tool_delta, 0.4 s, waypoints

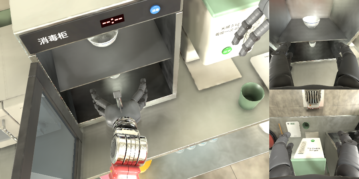R 272 579 469, 0 100 0, -96 0 -30, 126, tips 18 -74 147, 18 74 147, -18 74 147, -18 -74 147. L -109 751 433, -17 42 89, 98 1 19, 126, tips 19 74 146, 18 -74 147, -18 -74 147, -18 74 146. Camera 1068, -7 86 50, 100 9 0

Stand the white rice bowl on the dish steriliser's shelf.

done
